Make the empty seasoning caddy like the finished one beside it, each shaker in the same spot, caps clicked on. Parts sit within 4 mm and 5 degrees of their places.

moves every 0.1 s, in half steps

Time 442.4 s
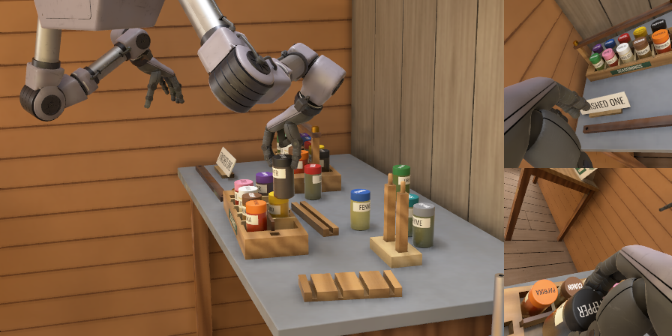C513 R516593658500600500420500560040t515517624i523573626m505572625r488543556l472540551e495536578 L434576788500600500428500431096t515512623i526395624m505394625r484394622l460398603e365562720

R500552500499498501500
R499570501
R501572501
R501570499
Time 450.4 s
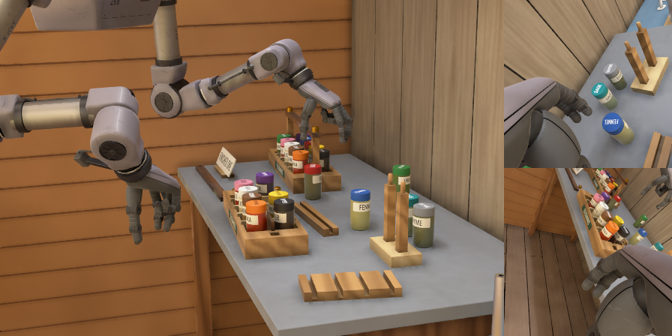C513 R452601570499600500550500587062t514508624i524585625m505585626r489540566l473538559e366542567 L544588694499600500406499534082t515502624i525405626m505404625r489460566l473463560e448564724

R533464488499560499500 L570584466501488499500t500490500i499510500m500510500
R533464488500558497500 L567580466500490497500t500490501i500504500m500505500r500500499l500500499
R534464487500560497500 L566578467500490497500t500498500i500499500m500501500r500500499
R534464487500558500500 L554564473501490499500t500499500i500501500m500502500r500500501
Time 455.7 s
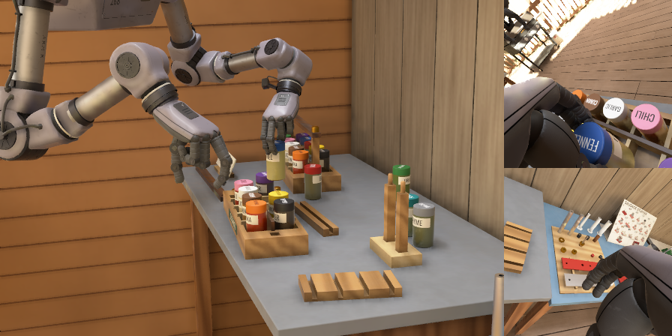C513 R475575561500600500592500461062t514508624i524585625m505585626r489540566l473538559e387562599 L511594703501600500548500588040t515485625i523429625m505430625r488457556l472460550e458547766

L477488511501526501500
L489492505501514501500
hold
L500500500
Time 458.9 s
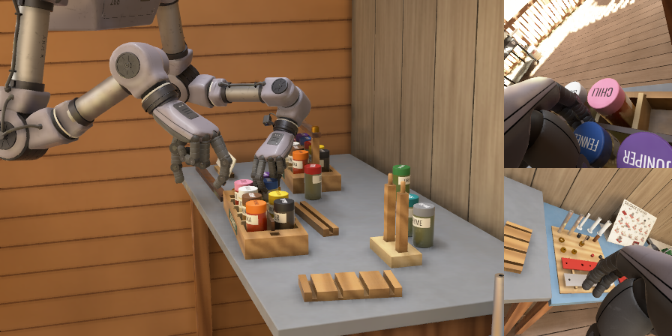C513 R476575560500600500592500461062t514508624i524585625m505585626r489540566l473538559e387562599 L508619705501600499560500580053t515490625i523422625m505422626r488458557l472460551e451558749

Lt500503500r500502508l500501504
Lt500499500l500501504
Lr500500504l500501504
L500480500l500501504
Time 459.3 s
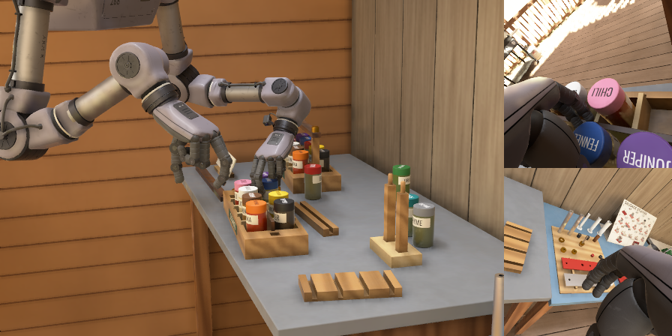C513 R476575560500600500592500461062t514508624i524585625m505585626r489540566l473538559e387562599 L508619705501600499560500580062t515492625i524415625m505415626r489460565l473462557e451558749

L501442501
L511422506500494500500
L527428510500484500500
L545454518499468501500
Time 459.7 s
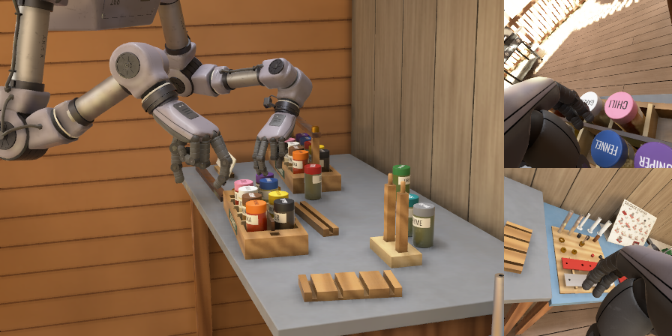C513 R476575561500600500592500461062t514508624i524585625m505585626r489540566l473538559e387562599 L510606706501600500556499583062t515492625i524415625m505415626r489460566l473462560e454553758

L569478528499452501500
L584498536499442501500
L590508536499440499500
L591510537499438499500
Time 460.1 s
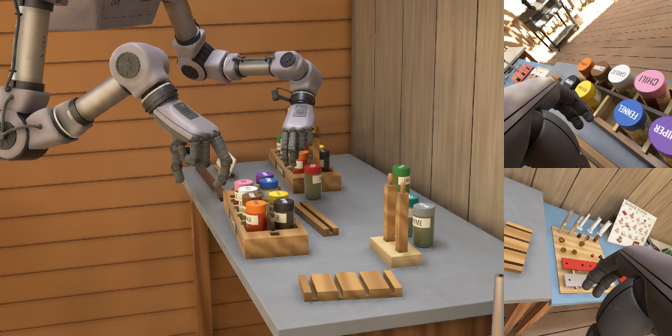C513 R476575561500600500592500461062t514508624i524585625m505585626r489540566l473538559e387562599 L527603712500600500520500598062t515492625i524415625m505415626r489460566l473462560e462544769

L593510539499436499500
L594510537499436499500
L593512539501436499500
L595512539501436499500
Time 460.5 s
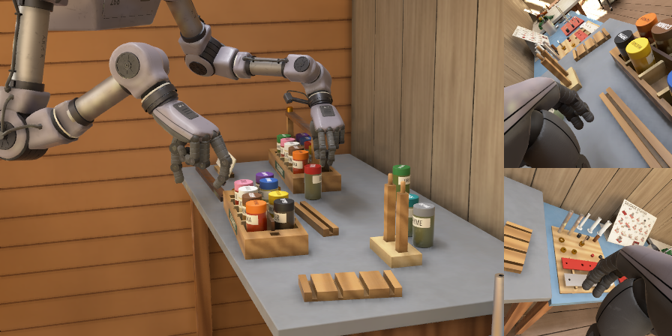C513 R475575561500600500592500461062t514508624i524585625m505585626r489540566l473538559e387562599 L546605720500600500475500597062t515492625i524415625m505415626r489460566l473462560e467542770

L593512539500438497500
L593512539500436497500
L593512539501436499500
L593512536501438499500
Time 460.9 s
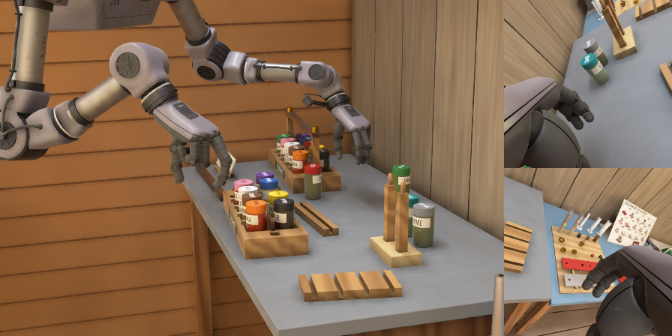C513 R475575561500600500592500461062t514508624i524585625m505585626r489540566l473538559e387562600 L565608728500600499435500576062t515492625i524415625m505415626r489460566l473462560e473545763

L593512536501436499500
L595512539501434499500
L594512537501436499500
L591512537501438499500
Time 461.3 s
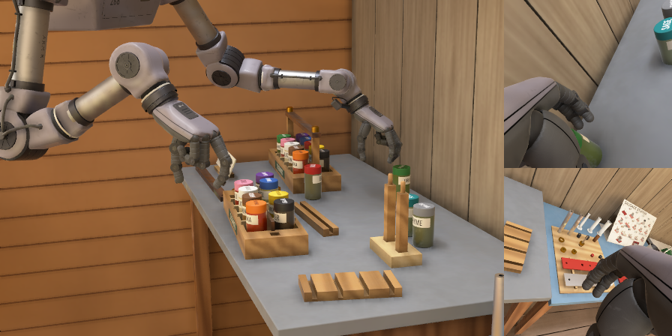C513 R475575561500600500592500461062t514508624i524585625m505585626r489540566l473538559e387562600 L585610736500600499408500539062t515492625i524415625m505415626r489460566l473462560e484548751

L586510534501442499500
L572510528503450500500
L552508517504464499500
L528506509504480499500
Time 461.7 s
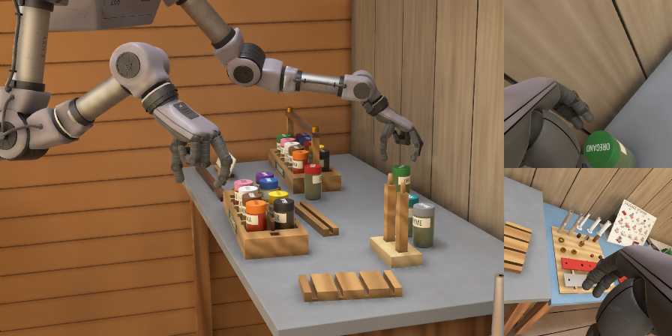C513 R476575560500600500592500461062t514508624i524585625m505585626r489540566l473538559e387562600 L599611742499600499400500507062t515492625i524415625m505415626r489460566l473462560e497545738

hold
hold
hold
L500502500500500500500
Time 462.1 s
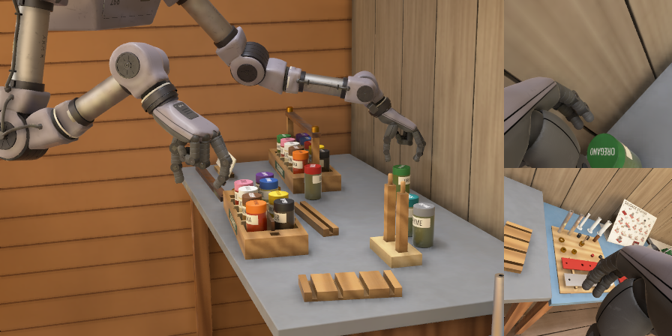C513 R475575560500600500592500461062t514508624i524585625m505585626r489540566l473538559e387562599 L601612743500600500400500501062t515492625i524415625m505415626r489460566l473462560e498545736

L500504500i500502500m500502500
L500516500500498500500t500497500i500505500m500505500
L500532500m500505500
L500540500500498500500t500497500i500505500m500505500
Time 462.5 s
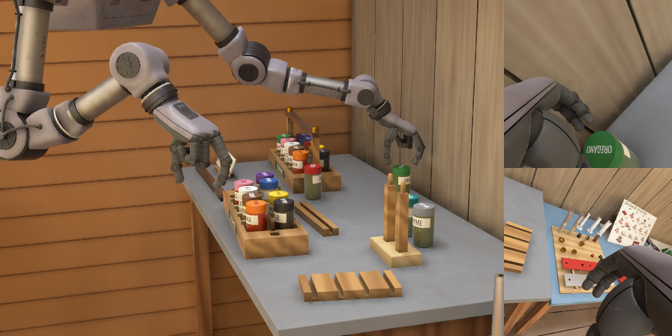C513 R475575560500600500592500461062t514508624i524585625m505585626r489540566l473538559e387562599 L601615743500600500400500501055t515490625i524419625m505419626r489460566l473462560e500544735

L500540500t500497500i500505500m500505500
L500530500t500496500i500505500m500506500
L500520500t500496500i500505500m500506500
L500510500t500496500i500505500m500506500
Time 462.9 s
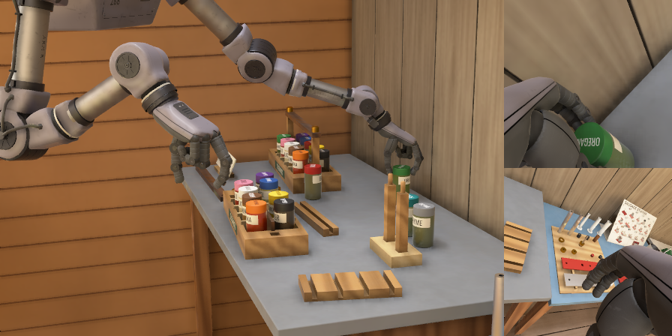C513 R476575560500600500592500461062t514508624i524585625m505585626r489540566l473538559e387562599 L601622743500600500400500500045t515486625i523425625m505426626r489460566l473462560e503542731

Lt500495500i500505500m500506500
Lt500495499i500502500m500502499
L497502500t501485498i500505499m500505498r500500498l500500498
Lt502477495i499509497m500509496r500500497
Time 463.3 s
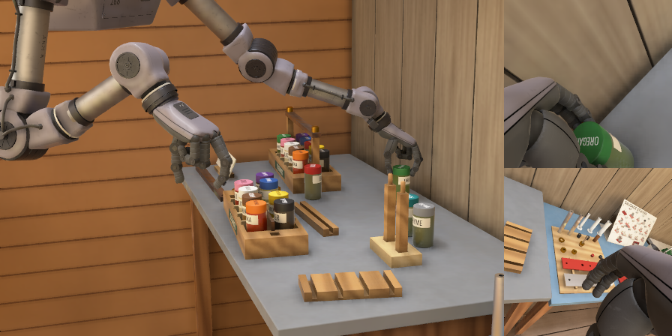C513 R476575561500600500592500461062t514508624i524585625m505585626r489540566l473538559e387562599 L601622743500600500400500500041t515484624i523427625m505428625r489460565l473462558e504542730

Lt502477495i499511497m500511496r500500497l500500497
Lt502476495i499513497m500513496r500500497
Lr500500497l500500498
L500498500r500500497l500500498
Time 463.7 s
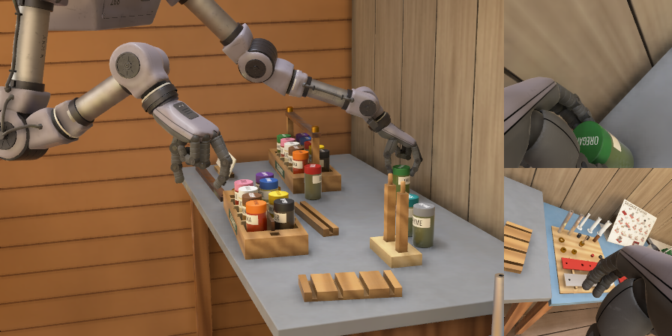C513 R476575561500600500592500461062t514508624i524585625m505585626r489540566l473538559e387562599 L601622743500600500400500500040t515483624i523427625m505428625r489460561l473462556e504542731

L500486500r500500497l500500498
L500474500
L501470501r500499498l500499498
L501474501
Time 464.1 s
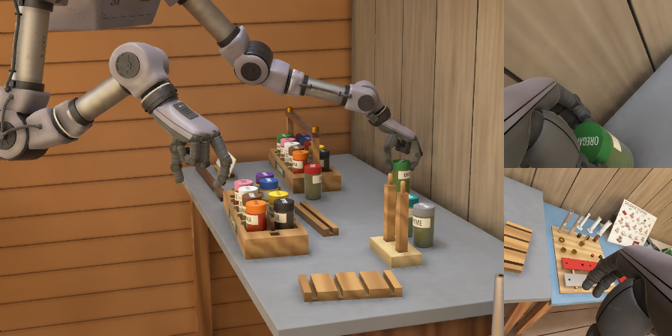C513 R475575561500600500592500461062t514508624i524585625m505585626r489540566l473538559e387562599 L601617743500600500400500500040t515483624i523427625m505428625r488459558l473462553e501544733

L500484500
L500492500r500499499l500499498
hold
hold
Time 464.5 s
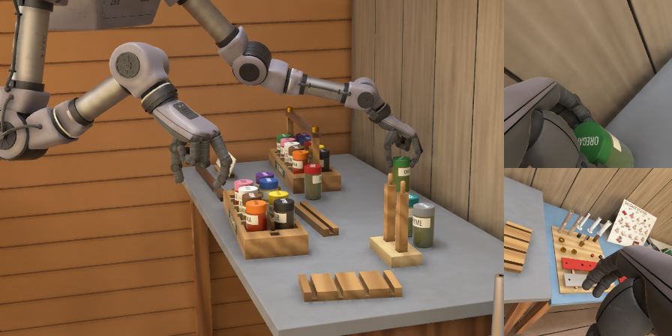C513 R475575560500600500592500461062t514508624i524585625m505585626r489540566l473538559e387562599 L601616743500600500400500500040t515483624i523427625m505428625r488458557l472461551e500544734

Lr500499499l500499499 B499500499
B491504492
B477510478
B464516464
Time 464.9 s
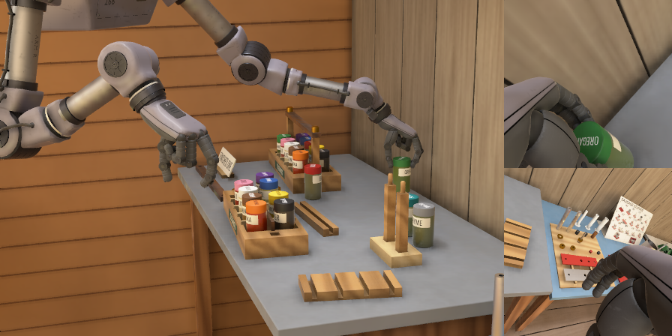C513 R467575563500600500590500457062t514508624i524585625m505585626r489540566l473538559e382562603 L600616740500600500400500504040t515483624i523427625m505428625r488457556l472460550e499544735

B458519458
B461518460
B470513470
B486506485
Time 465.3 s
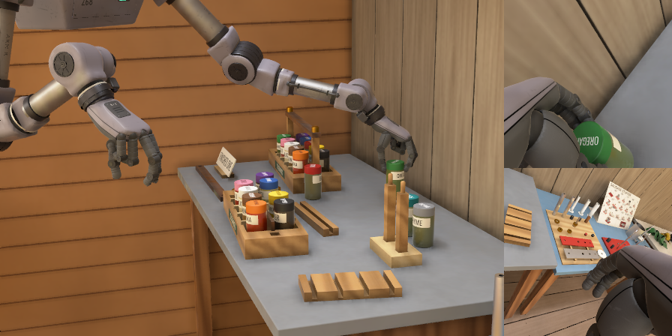C513 R444576571500600501585500448062t514508624i524585625m505585626r489540566l473538559e363562621 L595616733500600500401500514040t515483624i523427625m505428625r488457556l472460550e494544738

hold
hold
hold
hold
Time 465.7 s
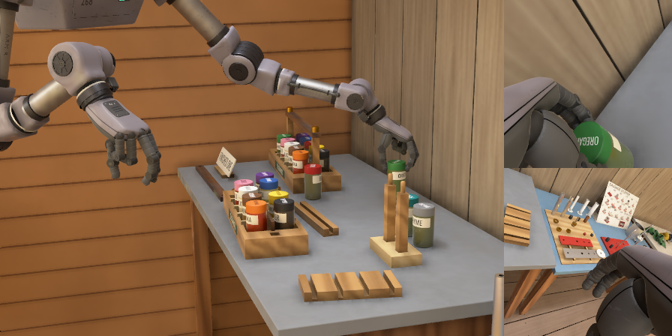C513 R445575570500600500585500448062t514508624i524585625m505585626r489540566l473538559e363562622 L596616732500600500401500515040t515483624i523427625m505428625r488457556l472460550e494544738

hold
hold
hold
L466490496500522500500
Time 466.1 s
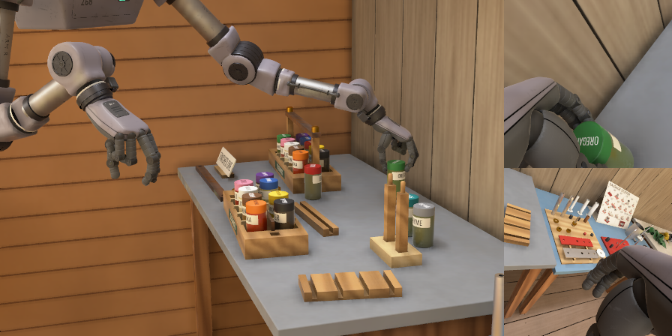C513 R445575570500600500585500448062t514508624i524585625m505585626r489540566l473538559e363562622 L595616732500600500401500516040t515483624i523427625m505428625r488457556l472460550e494544738

L432478493500544500500
L407474492500556500500
L401470487499562501500
L401468484499564501500
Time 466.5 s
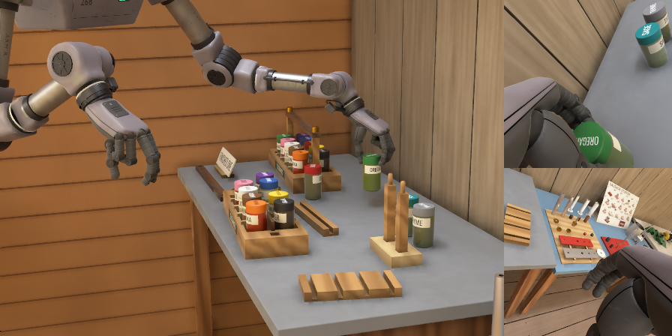C513 R445575570500600501585500448062t514508624i524585625m505585626r489540566l473538559e363562621 L579611730501600501413500549040t515483624i523427625m505428625r488457556l472460550e479548758

L400468485499564501500
L398468487499564501500
L398468487497566503500
L400468485499564504500
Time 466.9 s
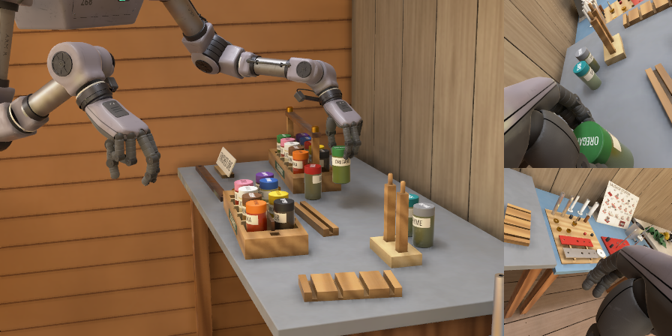C513 R445575570500600501585500448062t514508624i524585625m505585626r489540566l473538559e363562621 L558604727501600500444500583040t515483624i523427625m505428625r488457556l472460550e471541777

L401468487500564503500
L398468487499564501500
L400468488497564503500
L401470487499564504500
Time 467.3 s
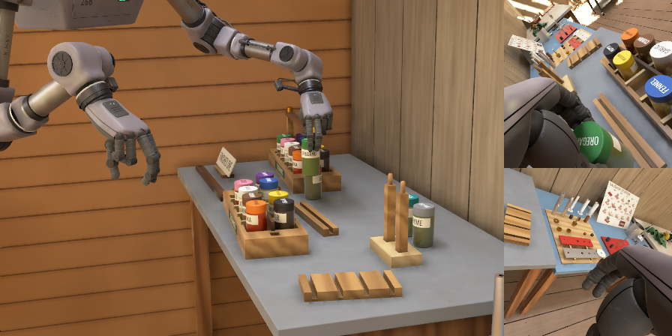C513 R445575570500600501585500448062t514508624i524585625m505585626r489540566l473538559e363562621 L534597724501600500492500600040t515483624i523427625m505428625r488457556l472460550e469528790

L400470485500566503500
L401474487500564503500
L398480487500564503500
L400488488499564501500
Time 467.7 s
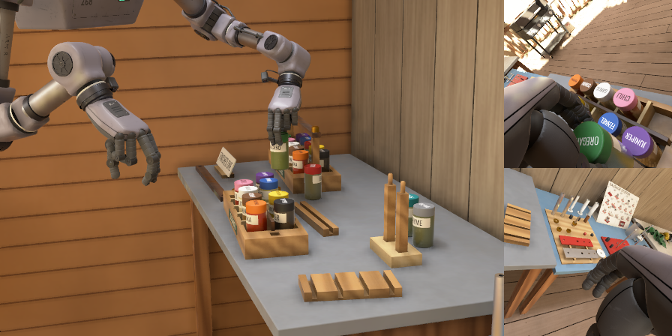C513 R445575570500600500585500448062t514508624i524585625m505585626r489540566l473538559e363562622 L514592721501600500537499593040t515483624i523427625m505428625r488457556l472460550e470519796

L400494488499564501500
L401498487500562503500
L410502487500556503500
L432502490501544501500
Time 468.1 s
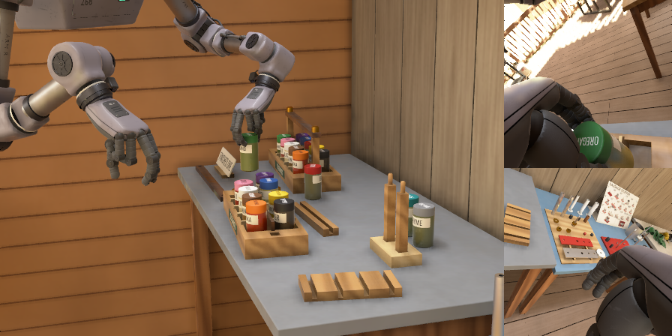C513 R445575570500600500585500448062t514508624i524585625m505585626r489540566l473538559e363562622 L494592719500600499572500569040t515483624i523427625m505428625r488457556l472460550e463528794

L456502495501530501500
L479500498
L493500498500504500500
L499500501501502501500
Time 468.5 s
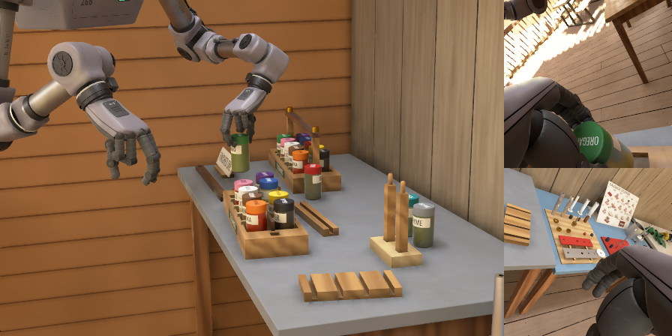C513 R445575570500600500585500448062t514508624i524585625m505585626r489540566l473538559e363562622 L490592718500600500578500562040t515483624i523427625m505428625r488457556l472460550e458534790

hold
hold
L500518500
L500538500499500499500
